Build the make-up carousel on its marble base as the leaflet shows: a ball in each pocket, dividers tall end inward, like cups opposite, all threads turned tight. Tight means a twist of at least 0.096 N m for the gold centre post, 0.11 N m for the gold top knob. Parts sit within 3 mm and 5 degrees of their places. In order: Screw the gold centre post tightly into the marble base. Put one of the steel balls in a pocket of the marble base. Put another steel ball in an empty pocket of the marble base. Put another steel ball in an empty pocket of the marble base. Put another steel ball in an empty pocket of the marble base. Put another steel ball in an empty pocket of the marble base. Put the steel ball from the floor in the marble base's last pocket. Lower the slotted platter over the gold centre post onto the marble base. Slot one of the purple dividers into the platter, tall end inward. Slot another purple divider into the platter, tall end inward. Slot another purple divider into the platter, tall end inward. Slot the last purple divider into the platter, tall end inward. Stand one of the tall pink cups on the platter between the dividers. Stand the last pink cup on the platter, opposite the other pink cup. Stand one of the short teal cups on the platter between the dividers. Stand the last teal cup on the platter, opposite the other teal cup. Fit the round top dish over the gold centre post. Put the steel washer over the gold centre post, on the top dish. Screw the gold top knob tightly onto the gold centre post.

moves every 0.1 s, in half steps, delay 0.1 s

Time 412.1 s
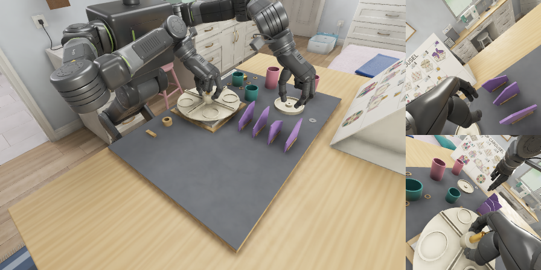C541 R502597411500600501591500458032t514521624i524568626m506568625r490543556l478541551e425561354 L562589384500600500424500565026t515474625i524433626m506433625r490460566l479461559e535543474

R497496496t500499500i500502500m500501500 L451488442
R497486496t500499500i500502500m500502500 L445496435
R496472494t500498500i500503500m500503500 L452506438
R498450477t501492499i500509499m500510499r500499502l500500502 L468514457
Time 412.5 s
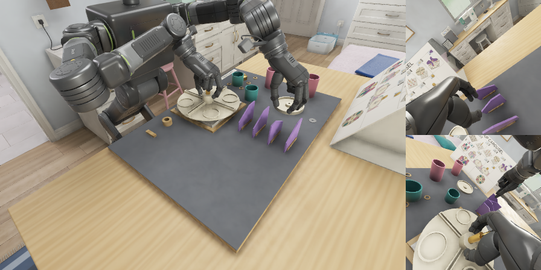C541 R502595411500600501591500458036t514518625i524570626m506570626r490543556l478541551e425561354 L553586374500600500424500565026t515474625i524433626m506433625r490460566l479461559e528543464

R496438454500496500500t501494499r500498506l500499503 L483518476
R497454416500492500500t501497500r500499505l501498506 L494514490
R499484386500490500500t500501500i500502500m500502500r500499503l501498505
R498512365502488501500r500500502l500500503
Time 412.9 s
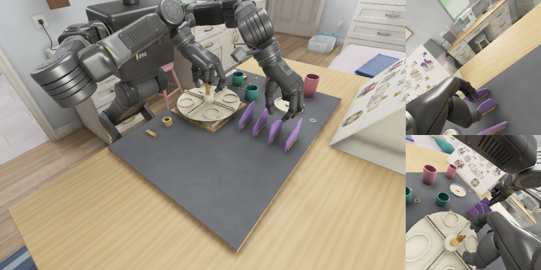C541 R502585400500600500592500461051t515513624i524579625m506579625r490541561l478540555e419556352 L549589369500600500424500565026t515474625i524433626m506433625r490460566l479461559e524545459

R497520362500486500500r500500502l500500502
R497524367500486500500r500500502l500500502
R498522374500488500500r500500502 L502500496
R498526392500490500500r500500502
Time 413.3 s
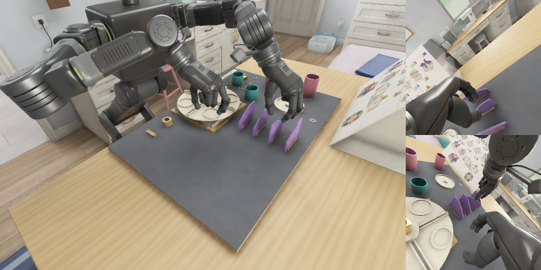C541 R502588374500600501595501469050t515514624i524579625m506580625r490541563l478539558e403560349 L549589369500600500424500565026t515474625i524433626m506433625r490460566l479461559e524545459

R497528411498492499500r500500502l501500501
R496530445
R496526471r500499501
R498518490
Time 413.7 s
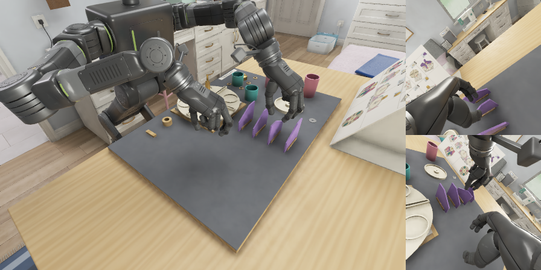C541 R502593359500600500596500474050t515514624i524579625m506580625r490541565l479539559e397563348 L549589368500600500424500565026t515474625i524433626m506433625r490460566l479461559e524545459

hold
hold
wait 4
R496504500 L500502496
hold
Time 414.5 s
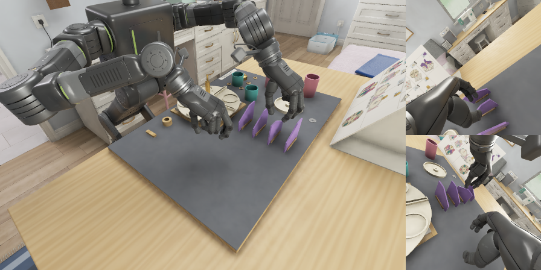C541 R502594358500600500596500474050t515514624i524579625m506580625r490540566l479539559e397564348 L549589369500600500424500565026t515474625i524433626m506433625r490460566l479461559e524545459

hold
R498502499
hold
L499506497t500494500i500506500m500505500
L499516497
L500530496i500506500m500505500e534504535
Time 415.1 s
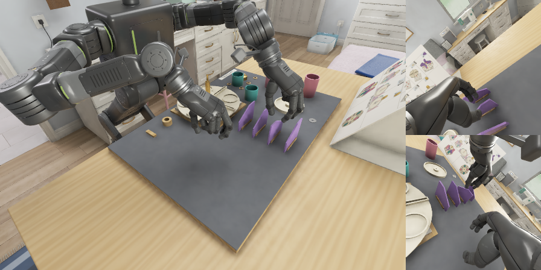C541 R502594358500600500596500474050t515514624i524579625m506580625r490540566l479539559e397564348 L549589368500600500424500565025t515473625i524434626m506434625r490460566l479461559e524545459

L500542496t500495500i500507500m500505500e535510533
L500544496t500495500i500506500m500505500e536516536
L500534496t500495500i500507500m500505500
L500520496t500495500i500507500m500505500
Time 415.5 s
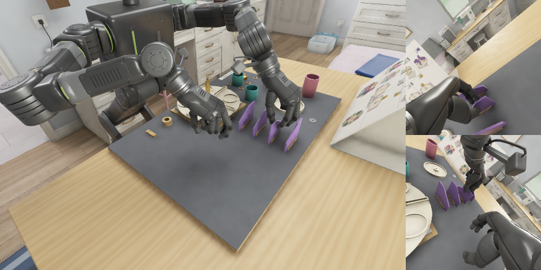C541 R502594358500600500596500474050t515514624i524579625m506580625r490540566l479539559e397564348 L549597368500600500424500565008t515465625i524443626m506441626r490460566l479461559e525548459

L499510497t500495500m500505500
L499504497t500495500m500505500
Lt500497499i499505498m500501499
Lt500491497i498507498m500502498r500500499l500500499
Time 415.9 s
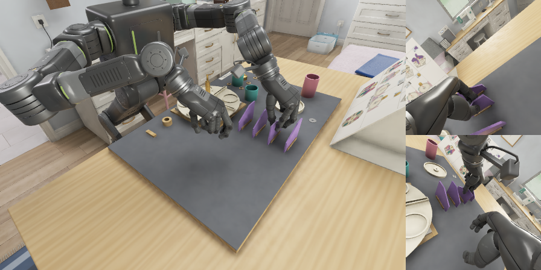C541 R502594359500600500596500474050t515514624i524579625m506580625r490540566l479539559e397564348 L549599368500600499424500565001t515463625i525447627m506446626r490460566l479461559e525549459

Lt501486495i497509497m500504497r500500497l501500497
L500494496t501484494i497510496m500505497
L499480497t501484494i497511496m499506497r500500497
L496454498501506498500r500500497l501500497
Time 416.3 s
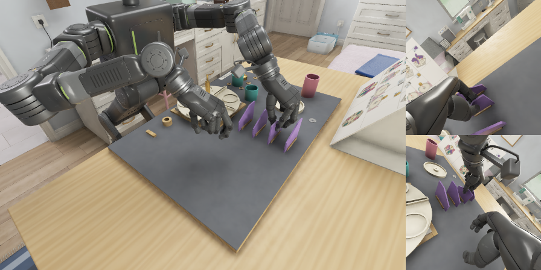C541 R502594358500600500596500474050t515514624i524579625m506580625r490540566l479539559e397564348 L549598368500600500424500565000t515461625i524448626m507447624r490460563l479461557e525549459

R496502498 L490426502501516498500m499506498
L478414513500532500500t502484494r500500497
L463416529502552501500t503484494r500500497l500500498
L450432542502568501500e570480606
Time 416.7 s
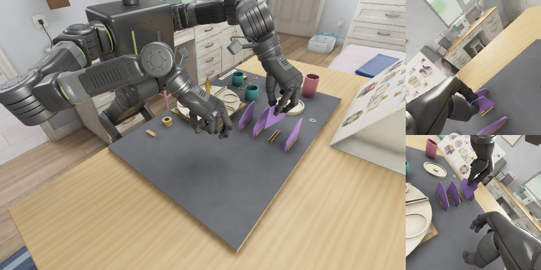C541 R502594358500600500596500474050t515514624i524579625m506580625r490540566l479539559e397564348 L547586370501600500431501572000t514461625i524449626m506446625r491460561l480461554e526543462

L442448549500578500500e570492611
L436468553499582502500r499499498l500499499
L433482554501582503500
L430496555502582501500
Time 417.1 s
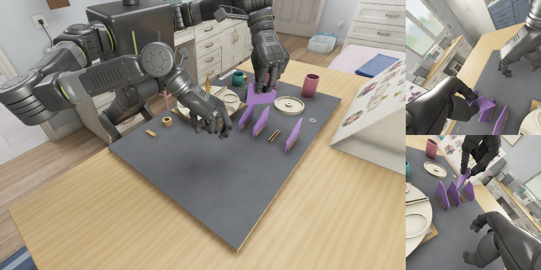C541 R502594359500600500596500474050t515514624i524579625m506580625r490540566l479539559e397565348 L535575381501600500481500598000t514461624i524449626m506446625r490460558l479460552e535540474

L430508555502582501500r500499499l500499499
L430520557502580501500e539544571
L431532557501578503500
L436540553501570503500m500507496r500499499l500499499
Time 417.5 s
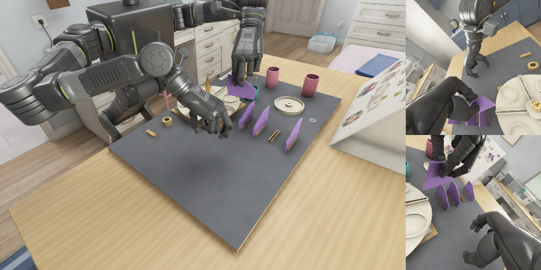C541 R502594358500600500596500474050t515514624i524579625m506580625r490540566l479539559e397564348 L524575391501600500528500596000t514461624i524449626m506446625r490459557l478459552e540546482

L445548544501558503500
L458544531502538501500
L476540517502520501500t503484494m499507497r499498499
L488528505
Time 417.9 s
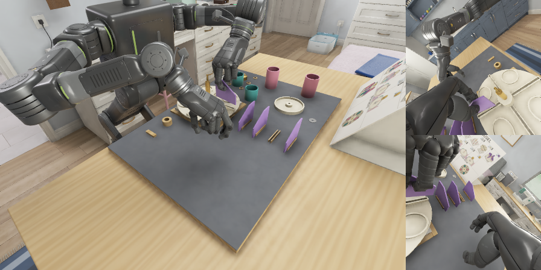C541 R502594358500600500596500474050t515514624i524579625m506580625r490540566l479539559e397564348 L513584400501600500564500577000t515462624i524449626m507446625r490458556l478458551e542554484

hold
hold
hold
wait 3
L497502501499494502500
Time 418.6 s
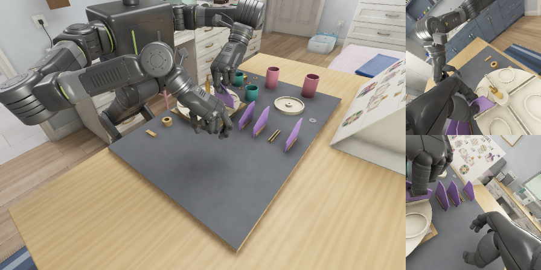C541 R502594358500600500596500474050t515514624i524579625m506580625r490540566l479539559e397564348 L512587401500600500565500576000t515462624i524449626m506446625r489457556l478458551e542556485

L496504503496488504500
L496504507493482505500
L496504507493480505500t504484494
L496504504494484504500
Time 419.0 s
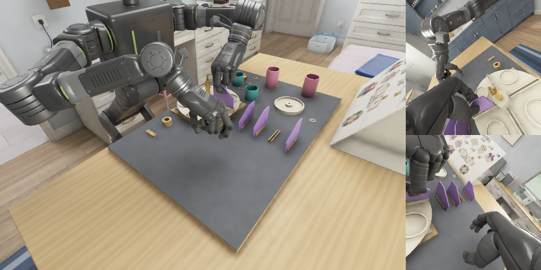C541 R502594358500600500596500474050t515514624i524579625m506580625r490540566l479539559e397564348 L512587402498600497559503580000t515462624i524449626m506446625r489457556l478458551e543557488

L496508500496490503500
L497508496
L498508495e513508546
L498508495
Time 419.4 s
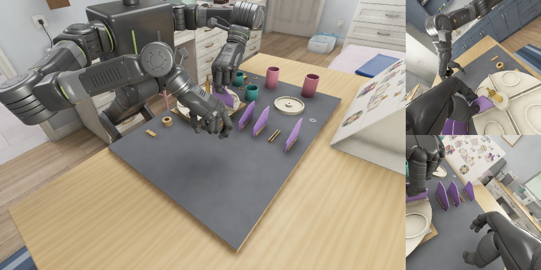C541 R502594358500600500596500474050t515514624i524579625m506580625r490540566l479539559e397564348 L512588402496600494553507585000t515462624i524449626m506446625r489457556l478458551e544558491

L499508497
L499510497
L498510499
L496510498
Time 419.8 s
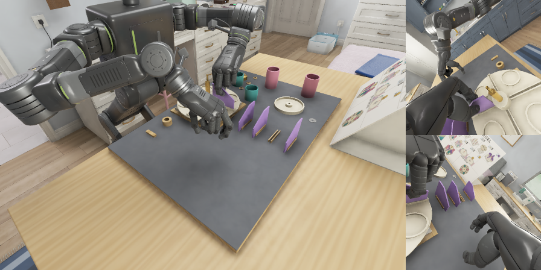C541 R502594358500600500596500474050t515514624i524579625m506580625r490540566l479539559e397564348 L512589402496600494553507585000t515462624i524449626m506446625r489457556l478458551e544558491

L496510498
L496508498
hold
R496500498 L496500498
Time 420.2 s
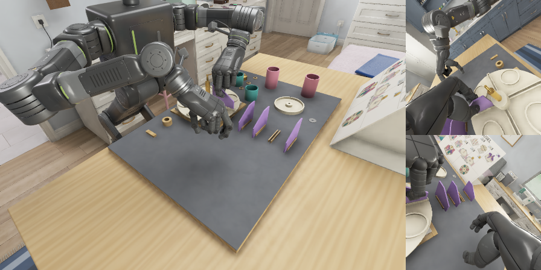C541 R502594358500600500596500474050t515514624i524579625m506580625r490540566l479539559e397564348 L512591402497600494553507585000t515462624i524449626m506446625r489457556l478458551e545559491

R496500498500500500500
hold
hold
hold
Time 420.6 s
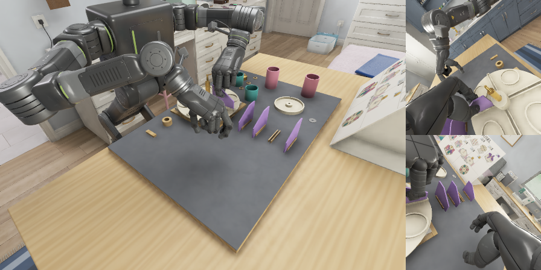C541 R502594358500600500596500473050t515514624i524579625m506580625r490540566l479539559e397564348 L512590402496600494553507585000t515462624i524449626m506446625r489457556l478458551e545559491

hold
hold
hold
L499500497t503490497i498505498m500504498
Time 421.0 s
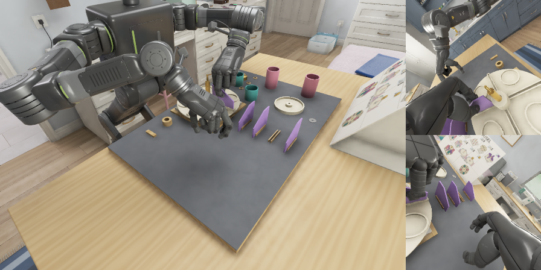C541 R502594358500600499596500473050t515514624i524579625m506580625r490540566l479539559e397564348 L512590402497600494553507585000t515462624i524449626m506446625r489457556l478458551e545559491

Lt500498500i500501500m500501500
Lt500501500i500499500m500499500
L496496498t500501500i500499500m500498500
L499486497t500502499i500498500m500498499
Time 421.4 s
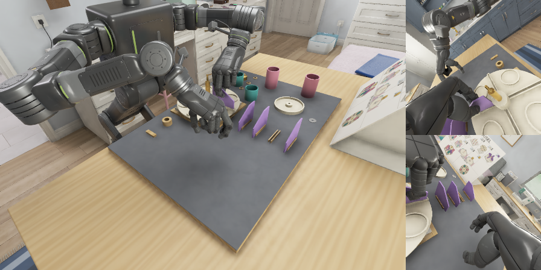C541 R502594358500600499596500473050t515514624i524579625m506580625r490540566l479539559e397564348 L512590402497600494553507585002t515464625i525448626m506445626r489457556l478458551e545559491

L501474494500498500500t500502500i500497500m500497500
L514464485500484500500t500507500i499490500m500493500r500502502l500501502
L526460475503466499500t500511500i500485500m500488500r500501504l500501503
L540470464503444499500t500508500i499487500m500491500r500502507l501502506
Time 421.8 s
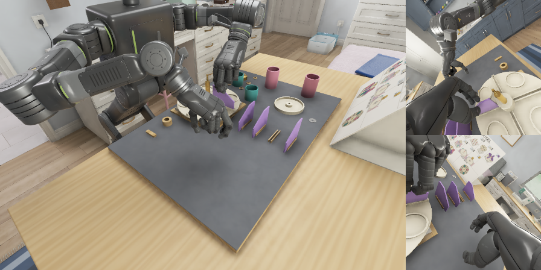C541 R502594358500600499596500473050t515514624i524579625m506580625r490540566l479539559e397564348 L513586401497600494550507586008t515466625i524444626m506442625r490457556l478458551e544556491

L546490456504428500500i500494499l501501504
R496504498 L549504455504420500500r500501503e505470527
L549508455505416498500r500500502l500500502
L548508457504416497500r500500502
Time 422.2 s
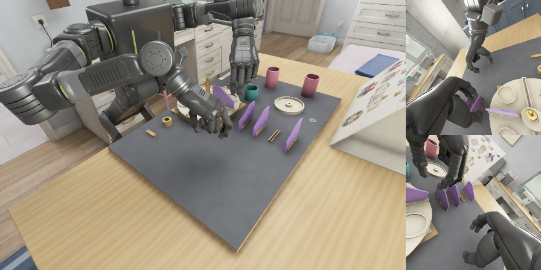C541 R502594358500600499596500473050t515514624i524579625m506580625r490540566l479539559e397564348 L524582393499600496501504600026t515474625i524433625m506433625r490459562l478460556e543549488

L548512457503416499500
L551514456502418501500r500500502l500500502
L551516456504422502500
L545518460504434500500l501500501
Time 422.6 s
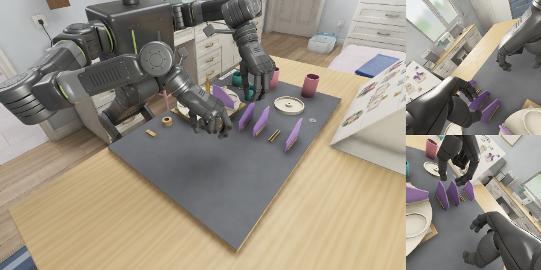C541 R501594358500600499596500473050t515514624i524579625m506580625r490540566l479539559e397564348 L532584386500600498453502588026t515474625i524433625m506433625r490459564l478460558e538544479

L537520465503450499500r500501501e495502488
L526524475501470498500l501501501e506504510
L516522486
L505514494
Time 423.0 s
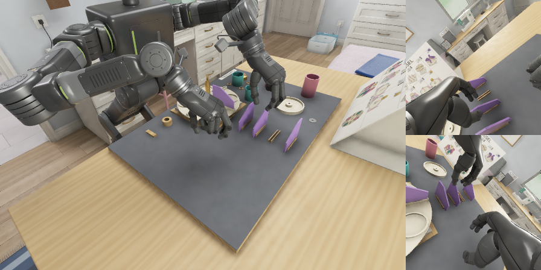C541 R501594358500600500596500473050t515514624i524579625m506580625r490540566l479539559e397564348 L540587379500600500425500566026t515474625i524433625m506433625r490460566l479461559e532544469

L501508498500500500500
L499504497
hold
hold
L497510496t500494500i500504500m500505500
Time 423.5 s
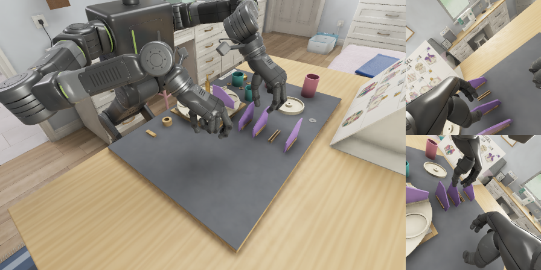C541 R501594358500600499596500474050t515514624i524579625m506580625r490540566l479539559e397564348 L541589379500600500424500565026t515474625i524433625m506433625r490460566l479461560e531544468

L497520496
L499536497t500494500i500504500m500505500
L501546498t500494500i500505500m500505500
L498542499t500495500m500505500
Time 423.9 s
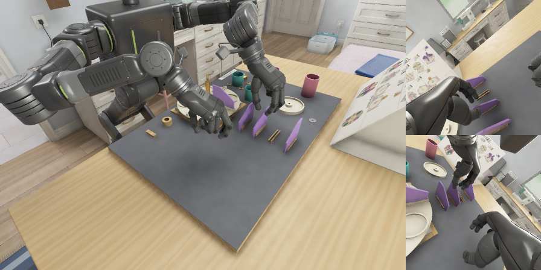C541 R501594358500600499596500473050t515514624i524579625m506580625r490540566l479539559e397564348 L541592379500600500424500565016t515469625i524437625m506438625r490460566l479461560e532546468

L498530499t500495500i500505500m500505500
Lt500494500i500505500m500505500
Lt500495500i500505500m500505500
Lt500494500i500505500m500505500
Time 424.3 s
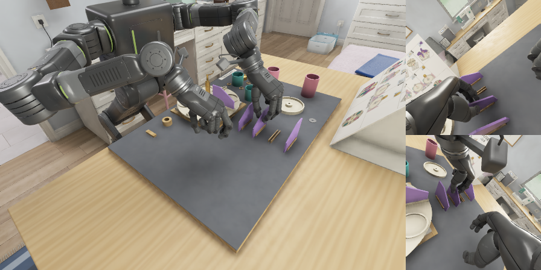C541 R501594358500600499596500474050t515514624i524579625m506580625r490540566l479539559e397564348 L541599379500600500424500565005t515463625i524442625m506444625r490460566l479461560e533550468

Lt500498499i500505500m500501499
Lt500495498i499501499m500502498
Lt501489496i499503498m499505497r500499498l500499498
L497490496t502484494i498505497m499507497r500500497l501500497
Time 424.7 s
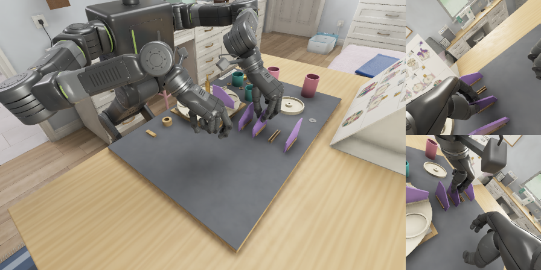C541 R501594358500600499596500473050t515514624i524579625m506580625r490540566l479539559e397564348 L541599379500600500424500565001t515462625i524446626m507445625r490460566l479461560e533549468

L497472496t502483494i498507498m499508497
L496446500500510500500i498507498r500500497l501500497
L494430504500524500500r500500497e532468561
L489424513500548500500l501500497
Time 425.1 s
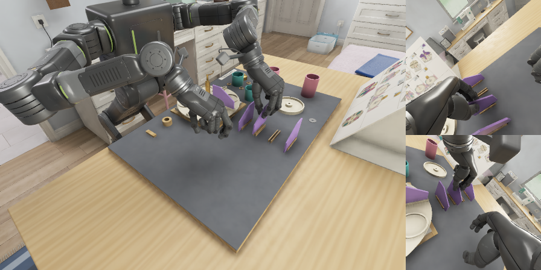C541 R501594358500600499596500473050t515514624i524579625m506580625r490540566l479539559e397564348 L541593379500600500426500567000t515460624i523445626m506446626r490460563l479461557e532547469

L483430521500568500500i499507497r500500497l500500498
L479442530500580500500
L475450532500586500500r500499497l500500498
L472460535500588500500
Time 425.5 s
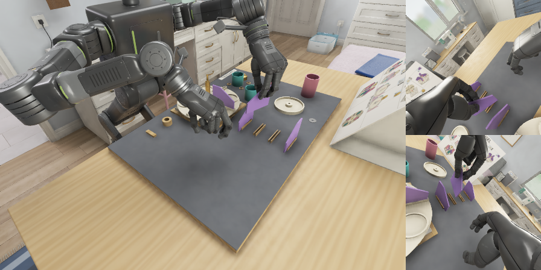C541 R501594358500600499596500473050t515514624i524579625m506580625r490540566l479539559e397564348 L538579383500600500458500591000t515460624i524445625m506446626r490460560l479461554e537543477

L468464538500590500500
L467470539502590501500r500499498l500499499e527526554
L469474540501590503500e522524542
L469478540501590503500e516524526
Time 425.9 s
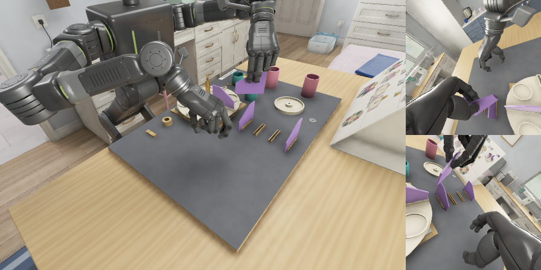C541 R501594358500600499596500474050t515514624i524579625m506580625r490540566l479539559e397564348 L533572391501600500517500599000t515460624i524445625m506446626r490459558l479461552e540546483

L467484539501592503500e511524514
L464488540502592501500t501485494r500499499l500499499e506518505
L465492543502592501500e504516504
L464498545502592501500e504516502
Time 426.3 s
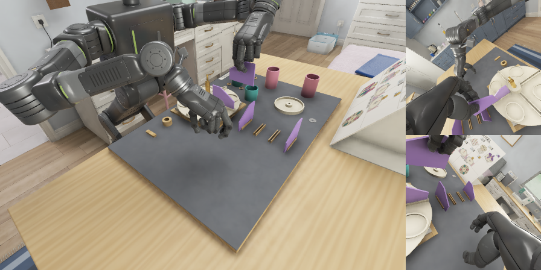C541 R501594358500600499596500473050t515514624i524579625m506580625r490540566l479539559e397564348 L528568398500600499565500576000t515460624i524445625m506446626r490459557l478460552e539548480

L464504545502592501500e503516499
L464512545502592501500e504512502
L463518547504590500500e506494514
L463524547504588500500e510482525
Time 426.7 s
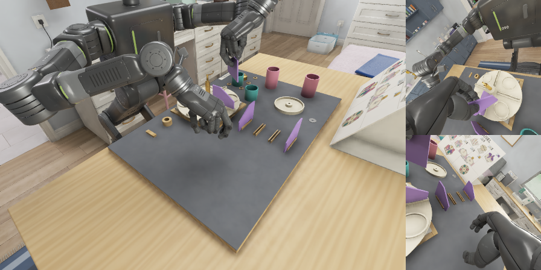C541 R501594358500600499596500473050t515514624i524579625m506580625r490540566l479539559e397564348 L521567408500600499597500524000t515460624i524445625m506446626r490458556l478459551e536549474

L463528547503588499500e513474529
L464540545502584501500e517486533
L467550539503578499500e519492534
L474560530504556500500e523498540
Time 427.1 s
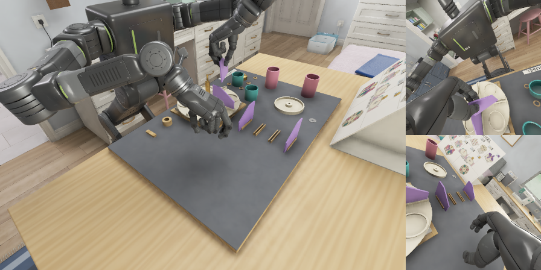C541 R501594358500600499596500473050t515514624i524579625m506580625r490540566l479539559e397564348 L514573418500600499591499459000t515460624i524445625m506446626r490458556l478459551e534543472

L483564521503534499500e528504547
L490552511502514501500e531514549
L496538504e531518546
L498520499
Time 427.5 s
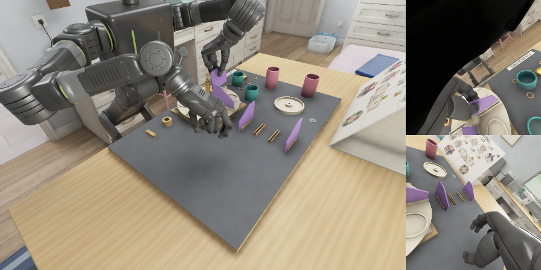C541 R501594358500600499596500473050t515514624i524579625m506580625r490540566l479539559e397564348 L510584423500600500576500435000t515460624i524445625m506446626r490458556l478459551e534543473

hold
hold
hold
hold
